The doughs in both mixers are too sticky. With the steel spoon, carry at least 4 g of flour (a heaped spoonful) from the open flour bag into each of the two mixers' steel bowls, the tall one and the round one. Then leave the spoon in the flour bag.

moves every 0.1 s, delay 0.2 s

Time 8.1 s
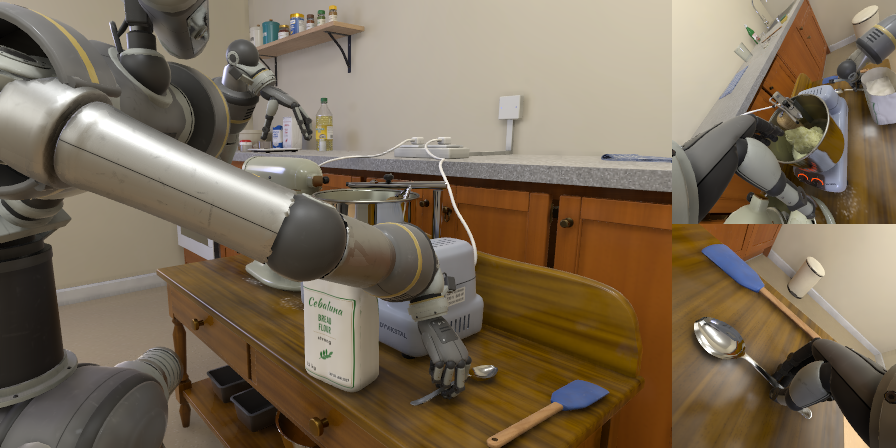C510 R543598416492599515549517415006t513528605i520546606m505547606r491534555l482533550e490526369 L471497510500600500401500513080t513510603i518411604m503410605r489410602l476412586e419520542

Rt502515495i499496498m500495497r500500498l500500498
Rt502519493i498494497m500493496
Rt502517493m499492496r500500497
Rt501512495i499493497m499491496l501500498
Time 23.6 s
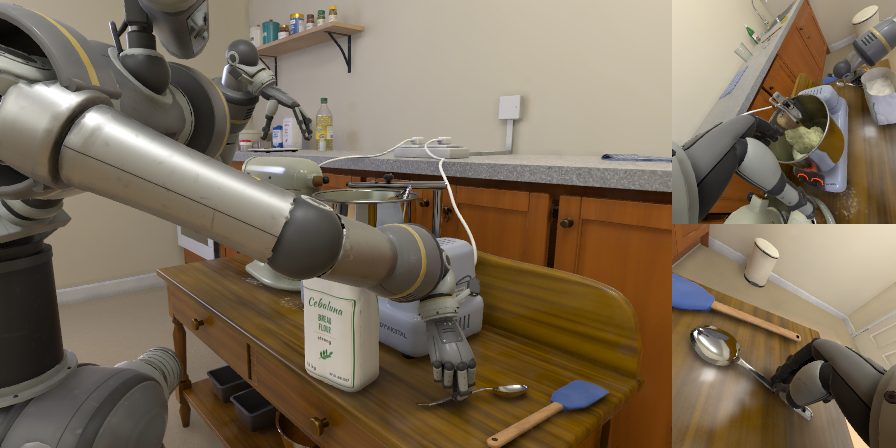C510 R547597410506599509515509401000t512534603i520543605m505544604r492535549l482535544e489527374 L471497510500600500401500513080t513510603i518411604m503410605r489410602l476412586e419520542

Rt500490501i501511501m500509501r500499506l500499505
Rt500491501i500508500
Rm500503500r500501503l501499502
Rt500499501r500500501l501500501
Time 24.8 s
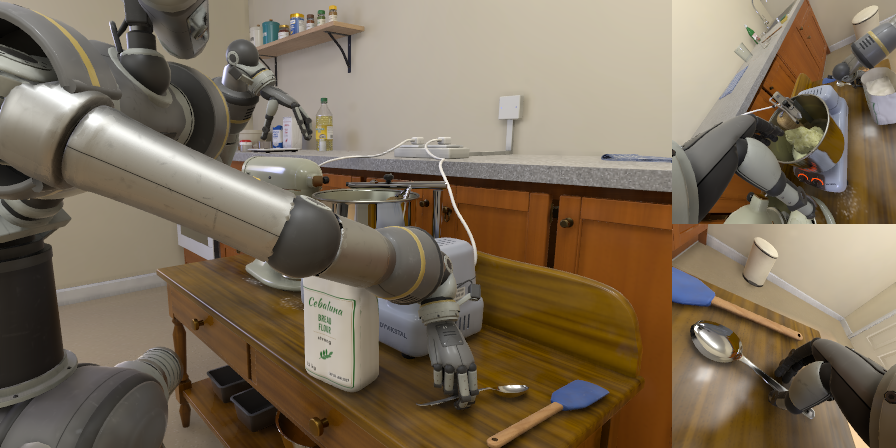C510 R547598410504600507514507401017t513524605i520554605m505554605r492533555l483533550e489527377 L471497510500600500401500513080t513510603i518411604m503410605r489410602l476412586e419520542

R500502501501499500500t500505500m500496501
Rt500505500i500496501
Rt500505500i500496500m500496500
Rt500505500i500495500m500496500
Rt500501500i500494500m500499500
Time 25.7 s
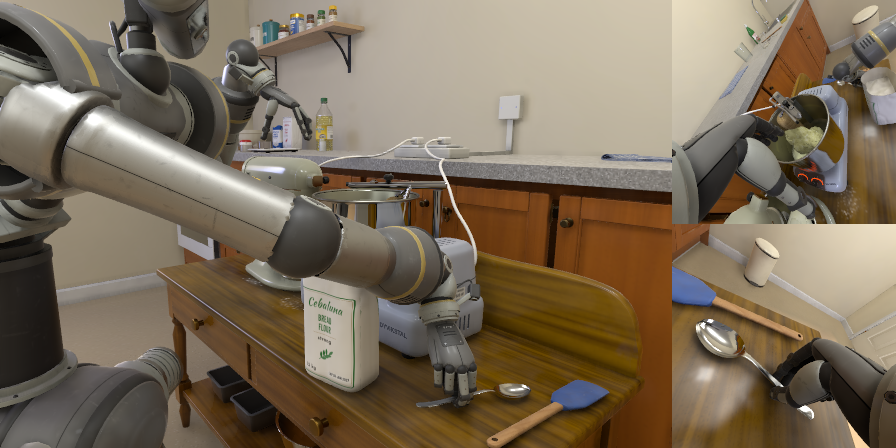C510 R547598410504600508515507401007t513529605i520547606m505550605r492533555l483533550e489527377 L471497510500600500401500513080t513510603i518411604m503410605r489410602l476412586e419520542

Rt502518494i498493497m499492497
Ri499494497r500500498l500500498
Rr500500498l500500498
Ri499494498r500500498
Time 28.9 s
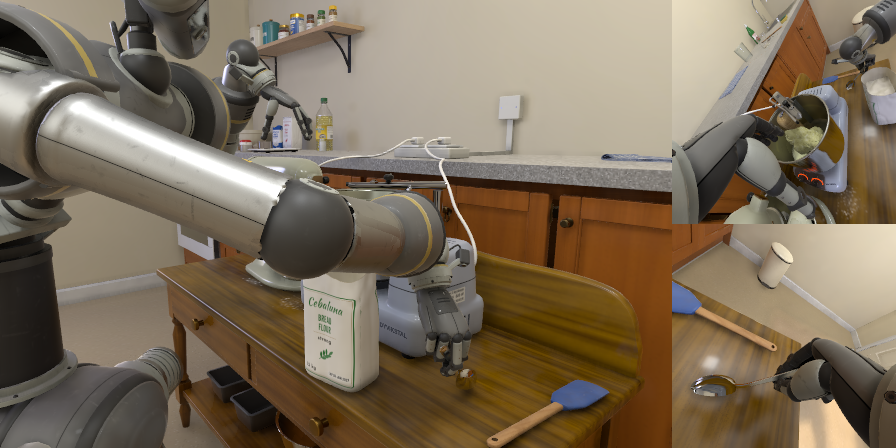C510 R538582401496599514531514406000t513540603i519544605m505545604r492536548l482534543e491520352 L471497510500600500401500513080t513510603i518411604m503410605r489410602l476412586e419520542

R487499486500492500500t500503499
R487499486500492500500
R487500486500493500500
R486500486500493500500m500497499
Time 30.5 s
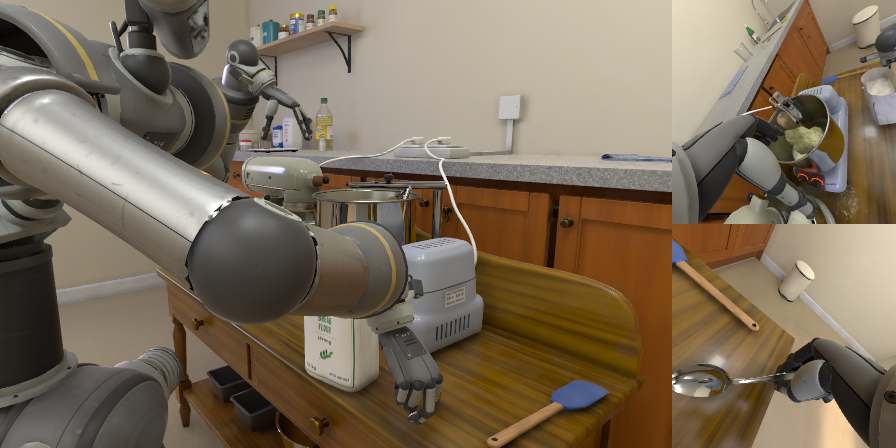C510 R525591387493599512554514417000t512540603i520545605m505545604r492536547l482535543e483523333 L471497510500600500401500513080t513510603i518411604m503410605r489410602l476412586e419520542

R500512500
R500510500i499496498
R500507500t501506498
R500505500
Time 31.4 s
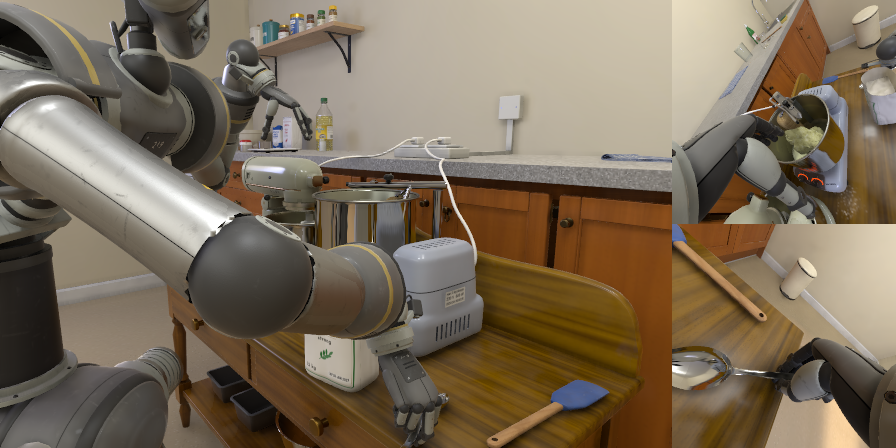C510 R525598387493599512554514417000t512540602i520544605m505545604r492536547l482535543e482526334 L471497510500600500401500513080t513510603i518411604m503410605r489410602l476412586e419520542

R499500501500499500500t502507497
R497500503500498500500t502508497
R496500505500497500500
R495500506500496500500i499494498m500496498
R494500507500495500500
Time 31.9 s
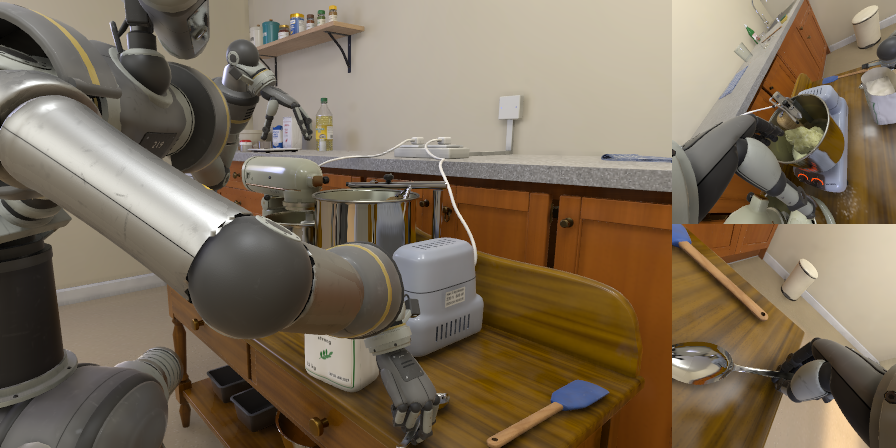C510 R524598389493599512556514418000t513541603i520544605m505544604r492536547l482535543e482526335 L471497510500600500401500513080t513510603i518411604m503410605r489410602l476412586e419520542

R493500507500495500500t501509496m500495498
R495500506500496500500
R497500504
R498500502500499500500t501510495i498494497m500495497
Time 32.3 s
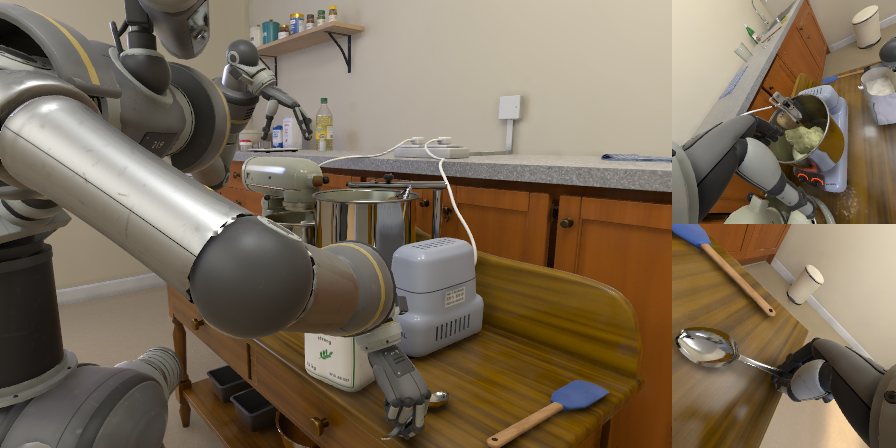C510 R522598391492599511561514422000t513541603i521544605m505544604r492536547l482535543e482526335 L471497510500600500401500513080t513510603i518411604m503410605r489410602l476412586e419520542

hold
Ri498493497
hold
Rt501508497i498495498m499496498
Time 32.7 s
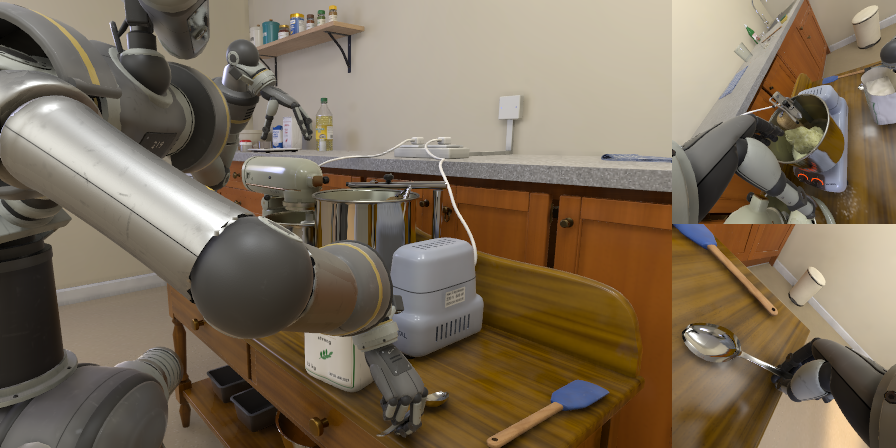C510 R521598392492599511562514423000t513542602i521544605m505544604r492536547l482535543e482526335 L471497510500600500401500513080t513510603i518411604m503410605r489410602l476412586e419520542

Rt500503499i499499499m500499499
Rt500499500i500501500m500501500
hold
Rt500499500i500501500
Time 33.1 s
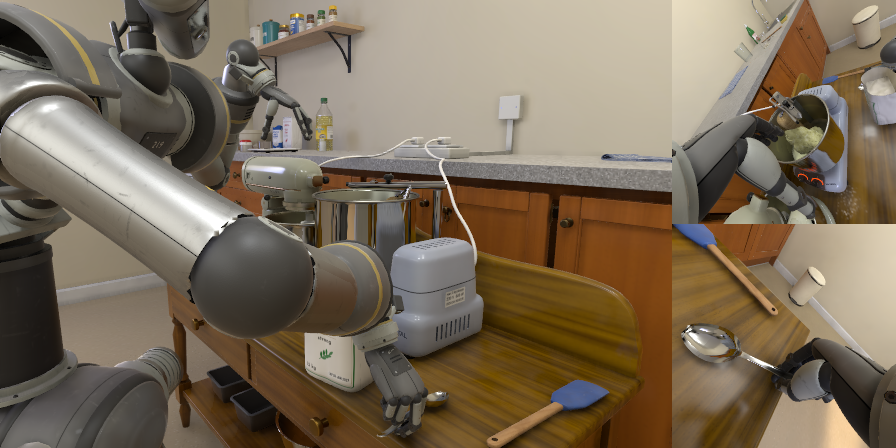C510 R521598392492599511562514423000t513541603i521545605m505545604r492536547l482535543e482526335 L471497510500600500401500513080t513510603i518411604m503410605r489410602l476412586e419520542

Rt500499500m500501500
Rt500497500i500503500m500503500
Rt500491501i500506500m500507500r500500501l500499502
Rt499485502i500509500m500510501r500499503l500499503
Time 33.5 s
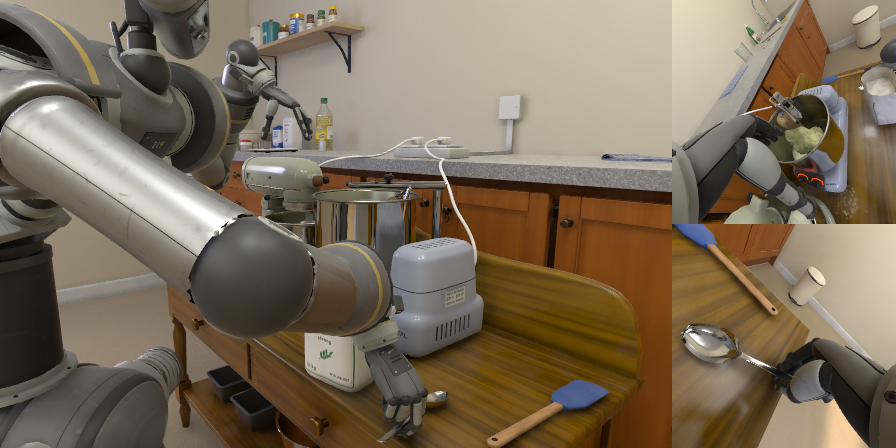C510 R521598392492599511562514423000t513539602i521547605m505546604r492536547l482535543e482526335 L471497510500600500401500513080t513510603i518411604m503410605r489410602l476412586e419520542

Rt499483502i499511500m500512501r500497504l501498504
Rt500486501i499510500m500510501r500499505l500499504
Rt500491500
Rt500495500m500504500r500499503l500500502
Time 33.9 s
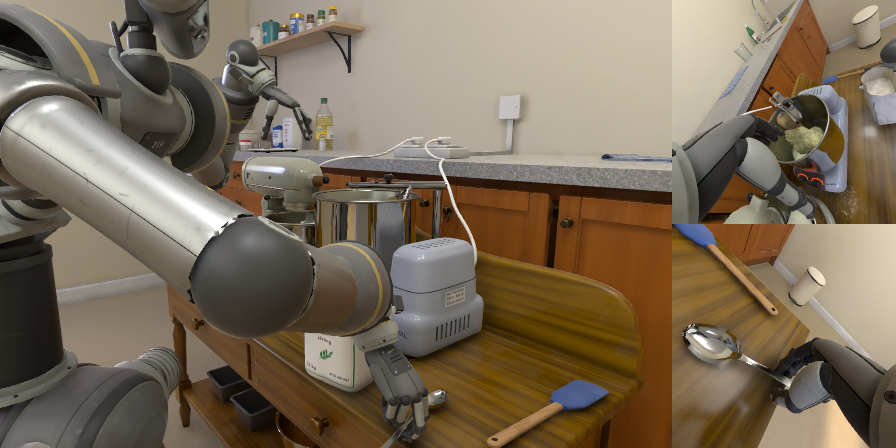C510 R521598392492599511562514423024t512522604i520559605m505559605r492534551l482533547e482526335 L471497510500600500401500513080t513510603i518411604m503410605r489410602l476412586e419520542

R500500500m500503500r500500502
Rr500500502l500500501
Rm500502500l500500501 Lr500501500
Li501500500r500515501l500505502
Li502500500m501500500r500540492l503528506
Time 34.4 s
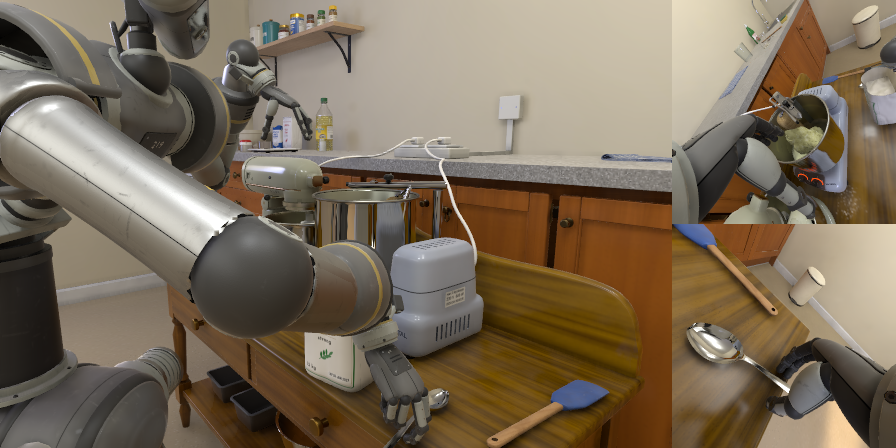C510 R521598392492599511562514423032t512517604i520562605m505563605r492534555l482533549e482526335 L471497510500600500401500513080t513510603i518411604m503410605r489410602l476412586e419520542

Lm502500500r502553468l506550491
Lr502539454l506548467
Ll502528461
Rl500500501 Ll501505473
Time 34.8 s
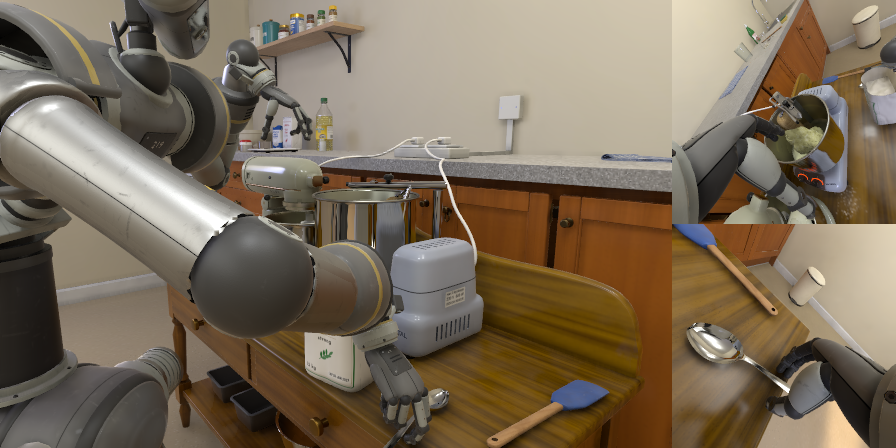C510 R521598392492599511562514423032t512517604i520562605m505563605r492534555l482533549e482526335 L471497510500600500401500513080t513510603i520411604m505411605r491465574l481462578e419520542

Ll500499492
R500499500 Lt500499500i500504501m500501500r500500498l501499496
R500495500m500500501 Lt500496501i500508501m500505500
R500490500m500499500 Lt500492501i500510501m500508500
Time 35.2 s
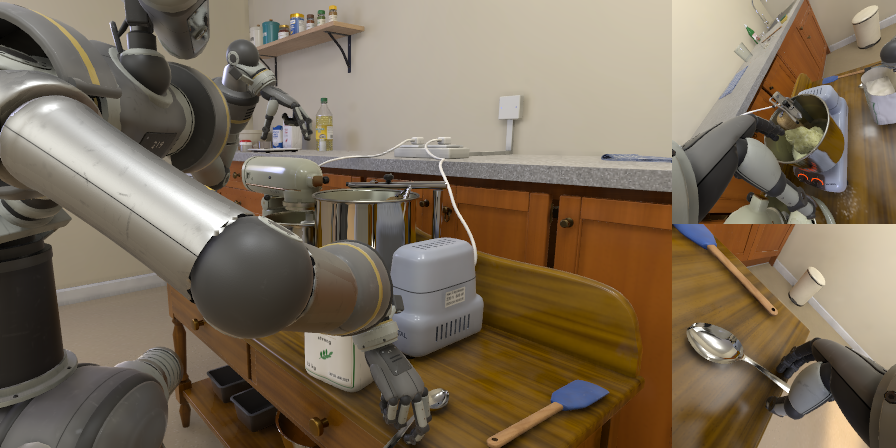C510 R521598392492599511562514423033t512517604i520562605m505563605r492534555l482533550e482526335 L471497510500600500401500513080t513510603i520412605m505411605r491467556l482468552e419520542

R501483499m500498500 Lt500490501i500510500m500510500
R503476497 Lt500489500i500510500m500511500
R507471491 Lt500489500i500511500m500511500
R511470485 Lt500489500i500511500m500511500
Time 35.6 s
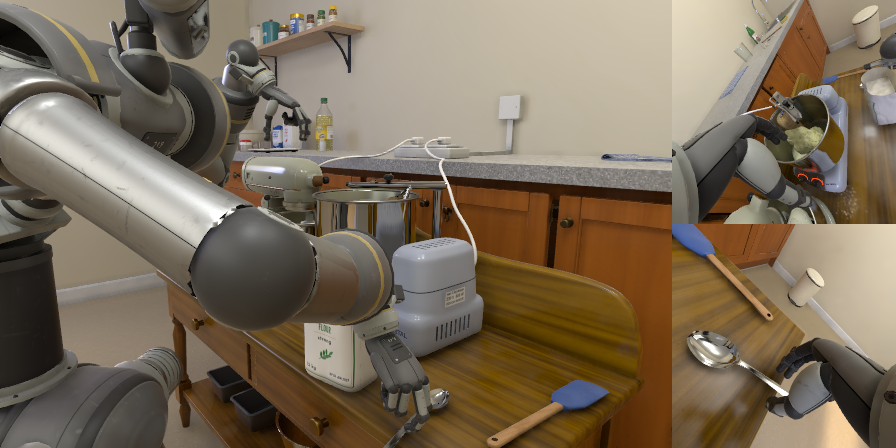C510 R522591391492599511562514423032t512517604i520562605m505562605r492534555l482533550e483523333 L471497510500600500401500513064t513500605i520425605m505422605r491467555l482467550e419520542

R510472477499499500500 Lt500489500i500511500m500511500
R506475471499497500500 Lt500488500i500505500m500511500
R497480462498495499500 Lt500490500i500505500m500505500
R487485456497493497500 Lt500497500i500504500m500505500
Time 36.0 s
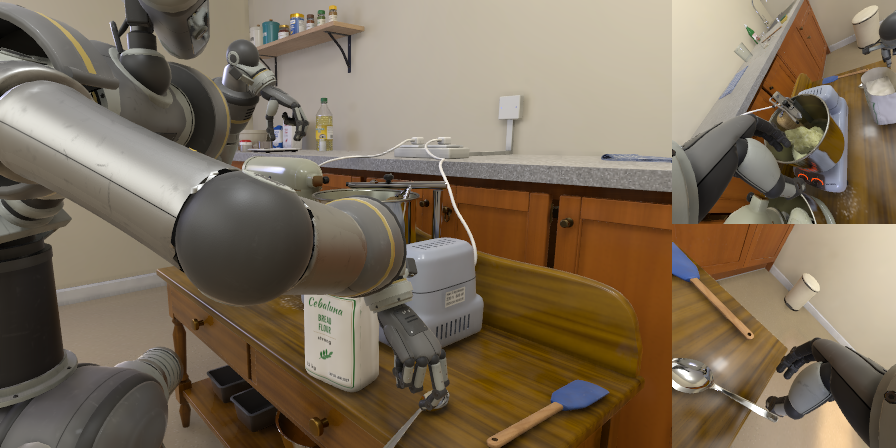C510 R525578382492599510564513424032t512517604i520562605m505562605r492534555l482533550e482515325 L471497510500600500401500513037t513486605i520438606m505435605r491467555l482467550e419520542

R481488452497492497500 Lt500497500m500504500
R480489451497491497500 Lt500495499i500503499m500504499
R479489451496491497500 Lt499500500i501500500m500501500
R480490453496492497500 Lt500499500
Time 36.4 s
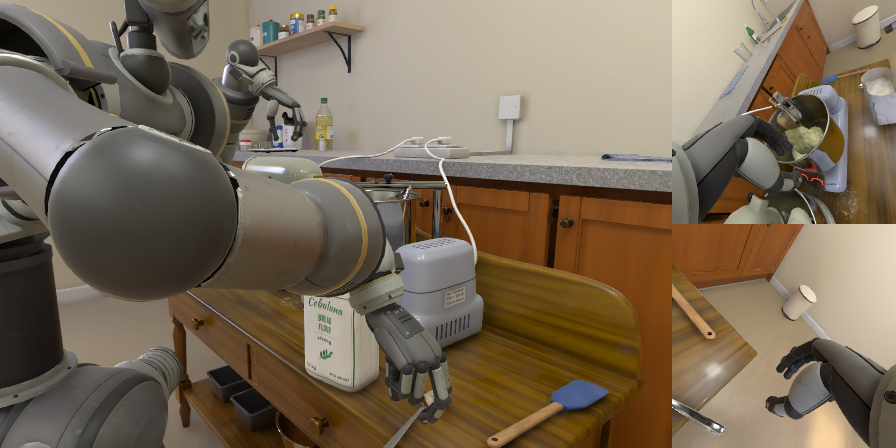C510 R518572362495600505573507432032t512517604i520562605m505562605r492534555l482533550e469508306 L471497510500600500401500513026t513481604i520442605m505441605r491467555l482467550e419520542

R484491462497493497500 Lt500501500i500499500
R489494473498495498500
R494497486
hold
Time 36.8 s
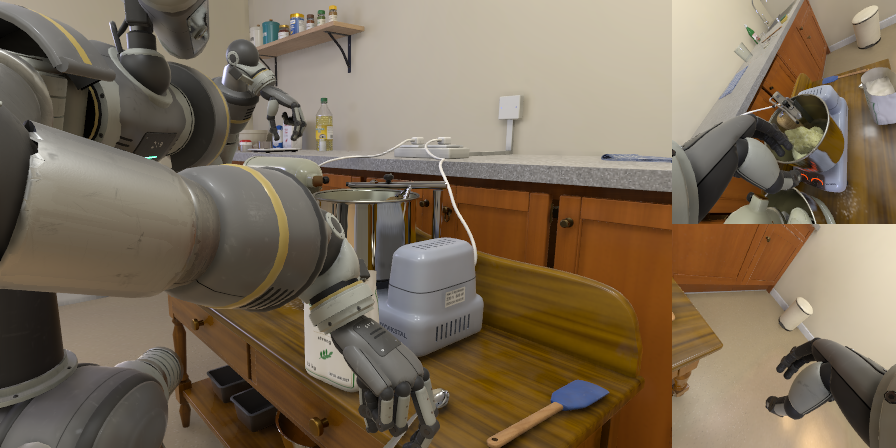C510 R511569345499600500579501439032t512517604i520562605m505562605r492534555l482533550e452503294 L471497510500600500401500513026t513480604i520441605m505441605r491467555l482467550e419520542

hold
hold
R501498500 L499498500
R501491500500500499500e494500500 L499492500500500499500e499494501
R501482500500500498500e489497502 L498485501e498487501
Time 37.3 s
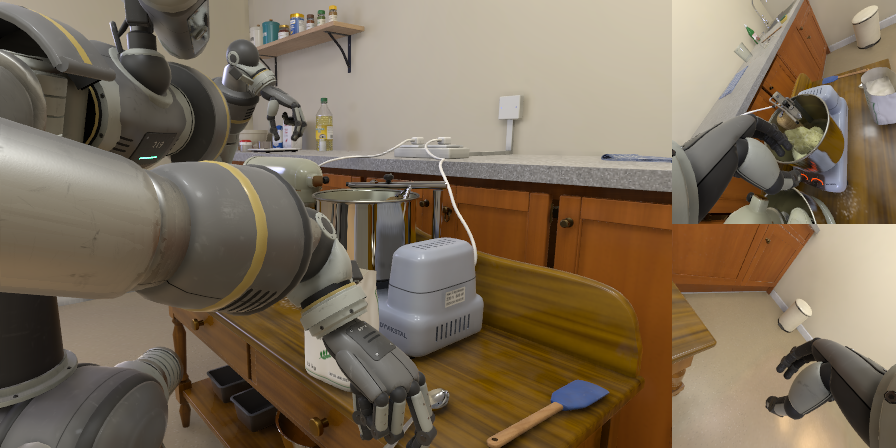C510 R511568344499600500580501439032t512517604i520562605m505562605r492534555l482533550e451502293 L471497510500600500401500513026t513480604i520441605m505441605r491467555l482467550e419519542

R500474499e487491503 L497477501500500499500e497479502
R500471500499500499500e488487504 L497473500500500499500e499474504
R500472500e489484505 L499473499500500499500e499473504
R500474500e489482505 L499474500e497473503
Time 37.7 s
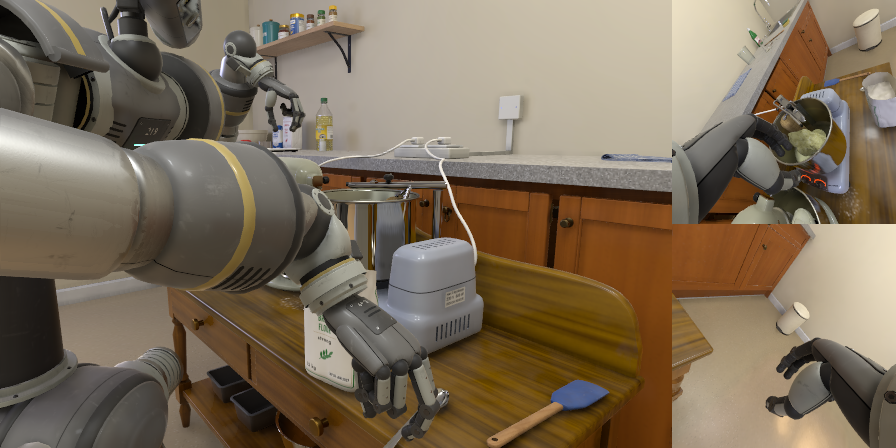C510 R511559344502600500580499439032t512517604i520562605m505562605r492534555l482533550e446499294 L470489510502600500401502513026t513480604i520441605m505441605r491467555l482467550e419511543

R500476500e489481506 L499476501e494474503
R500478500e490480506 L500478500e493474503
R500481500e490481506 L501480500e493476503
R499481501e490482507 L501480500e493476503
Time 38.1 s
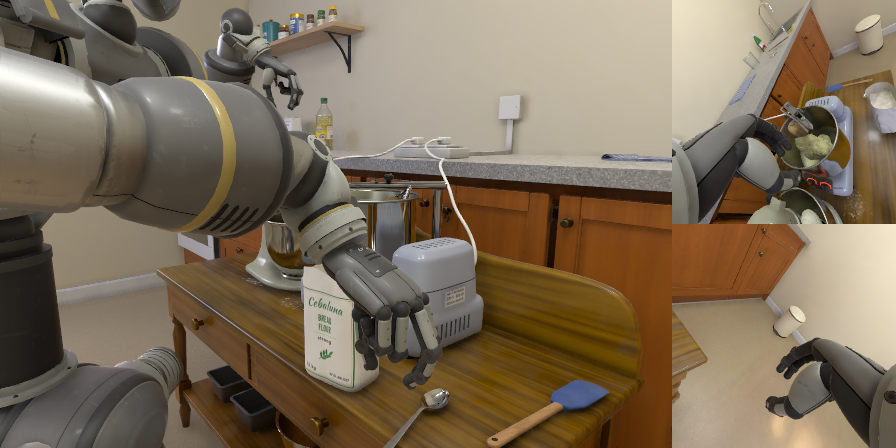C510 R512547344502600499580498440032t512517604i520562605m505562605r492534555l482533550e441490297 L469478510502600500401502513026t513480604i520441605m505441605r491467555l482467550e417499545

R499482501e490482508 L501481500e493475502
R499485500501500501500e490483509 L501483499500500501500e492475502
R499492500e490486510 L503488499500500502500e491478501
R499499500500500502500e493494508 L504495500e495487500
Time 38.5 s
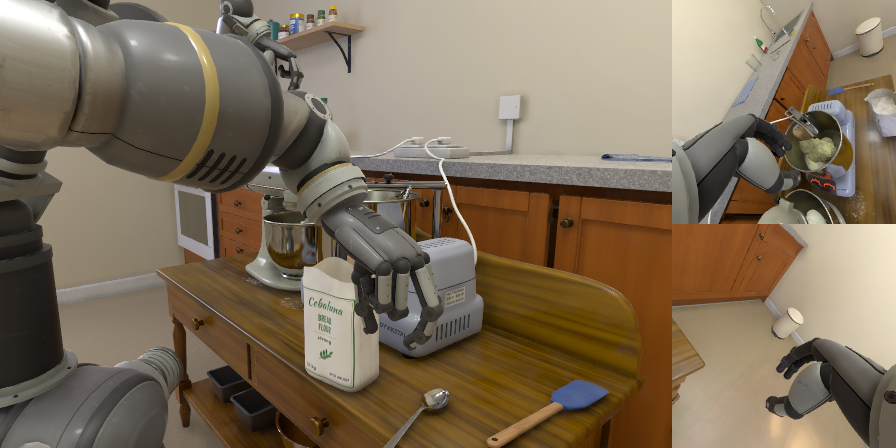C510 R511539344502600499580498440032t512517604i520562605m505562605r492534555l482533550e437483301 L470469510502600500401502513026t513480604i520441605m505441605r491467555l482467550e414488546

R500503500e498502504 L503500500500500501500e499497499
R501504500
hold
hold
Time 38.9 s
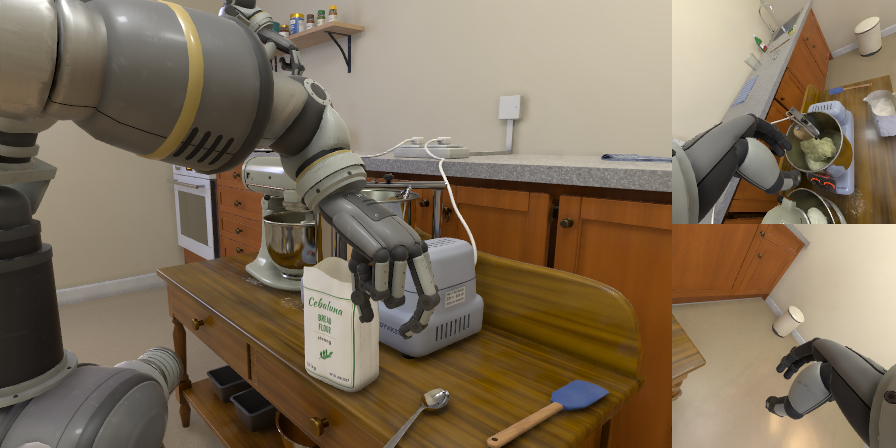C510 R511539344499600500580501439032t512517604i520562605m505562605r492534555l482533550e436482303 L471467510499600500401499513026t513480604i520441605m505441605r491467555l482467550e412485546

hold
hold
L501502500
L502504500500502500500
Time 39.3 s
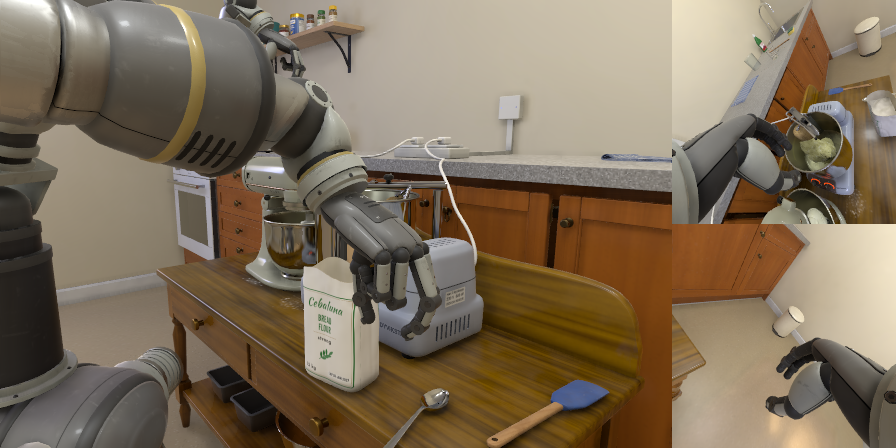C510 R511539344499600500580500439032t512517604i520562605m505562605r492534555l482533550e436482303 L471467510500600500401500513026t513480604i520441605m505441605r491467555l482467550e412485546

L505507500501504501500
L508511500501505502500
L510515499501506502500e502508497
L511518498501507501500e503511495
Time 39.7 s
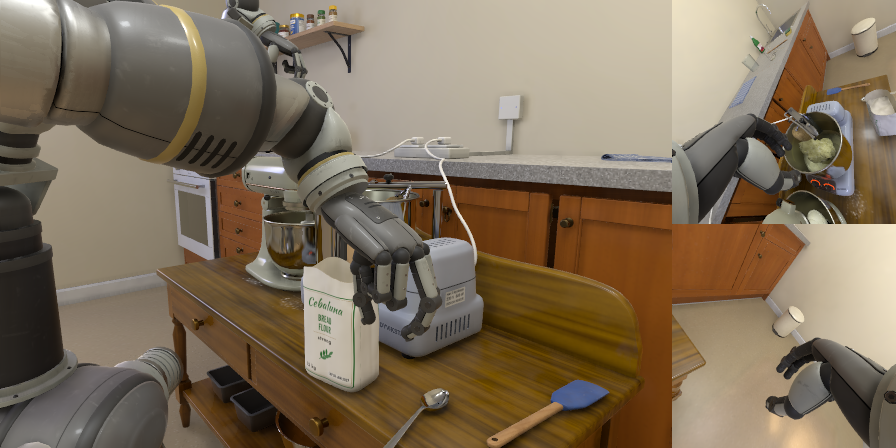C510 R511539344499600500580500439032t512517604i520562605m505562605r492534555l482533550e436482303 L473469510499600501401498516026t513480604i520441605m505441605r491467555l482467550e412486545

L513522498502508501500e501512495
L515526497502510502500e501512495
L516529495502512502500e501513494
L517533494503513501500e501515493
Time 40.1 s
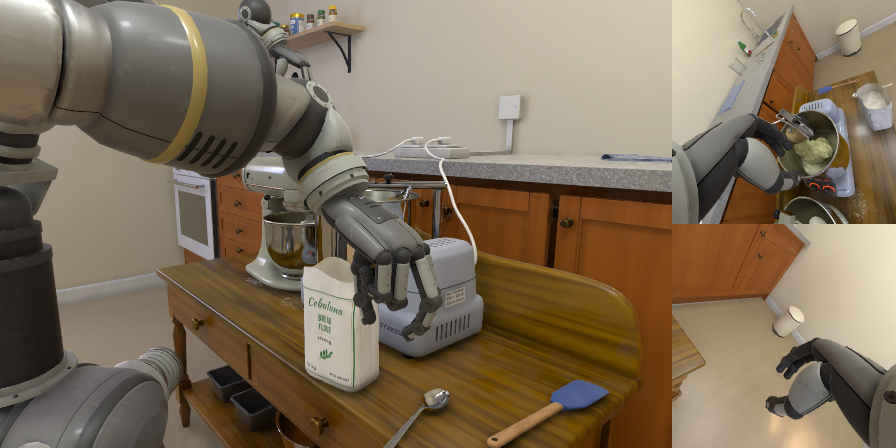C510 R511539344500600500580500439032t512517604i520562605m505562605r492534555l482533550e436482303 L478478509496600504404495527026t513480604i520441605m505441605r491467555l482467550e413491543

L517536492504515500500e502516492
L518539489505517500500e503517491
L518540486506519499500e504517490
L518541483507521497500e505518489
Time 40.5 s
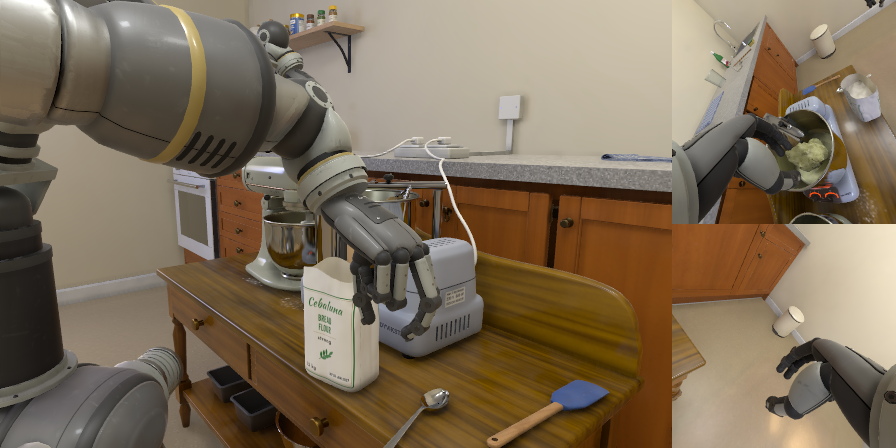C510 R511539344499600500580500439032t512517604i520562605m505562605r492534555l482533550e436482303 L485493506495599510412491547026t513480604i520441605m505441605r491467555l482467550e414497540

L519542479508523495500e506519488
L520541475509526493500e508518487
L519539471510529491500e510518486
L518537467511530490500e511517485
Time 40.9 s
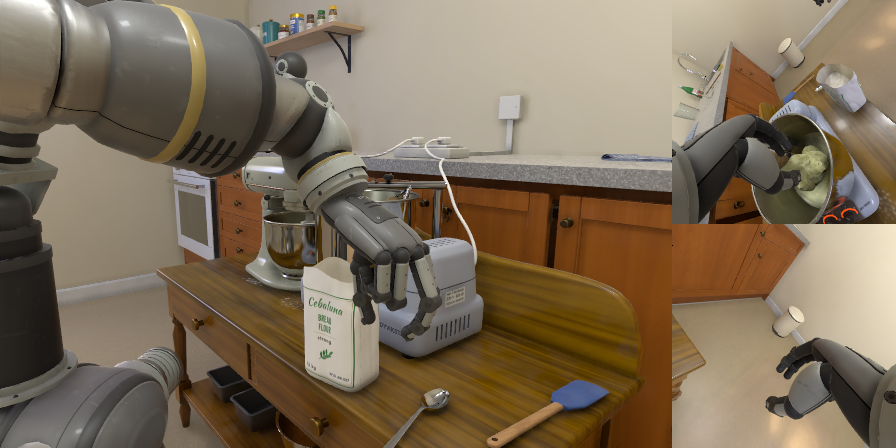C510 R511539344499600500580500439032t512517604i520562605m505562605r492534555l482533550e436482303 L494511498505598521431489572026t513480604i520441605m505441605r491467555l482467550e417505535

L518536462512532489500e513517484
L517534457512534487500e514516483
L515533453513535485500e514515483
L512536448514536485500i502488504m500499500e514515482
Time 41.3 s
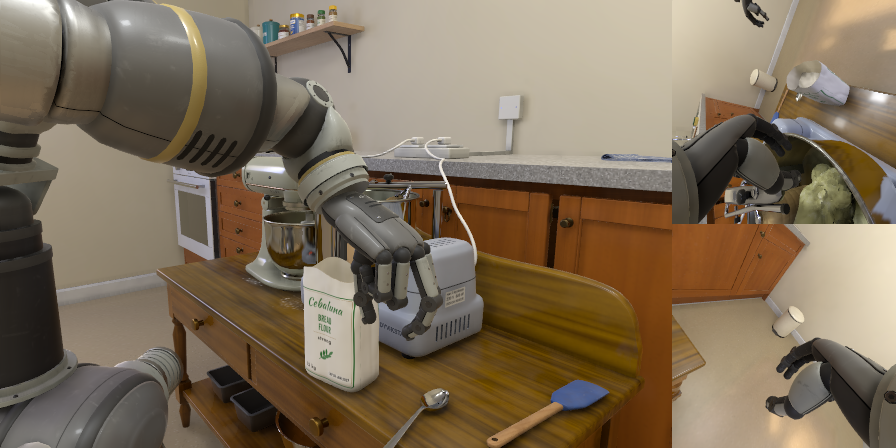C510 R511539344500600500580500439032t512517604i520562605m505562605r492534555l482533550e436482303 L503527483532590528468482593024t513480604i519446604m505441605r491467555l482467550e423512528

L508541443514537486500i503477508m501492503
L509532441513537483500m500497501
L504520436513536481500t507477501i501496501
L498524425512535482500t505463500i500502500e520511477
